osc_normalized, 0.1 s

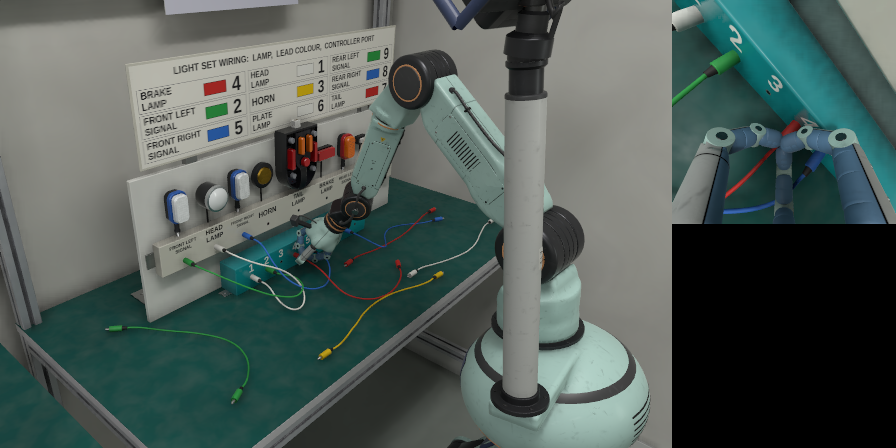R 561 -34 36, 60 11 -79, 29 -95 9, 2, tips 0 -11 133, 4 2 129, -10 6 134. Base. Camera -291 937 774, 54 -71 -44, -79 -62 2

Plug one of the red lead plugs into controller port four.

[0.000, 0.000, 0.000, 0.000, 0.000, 0.000, 1.00, 0.000, 0.000, 0.000, 0.000, 0.000, 0.000, 0.000, 0.000, 0.000, 0.004, 0.000, 0.000]
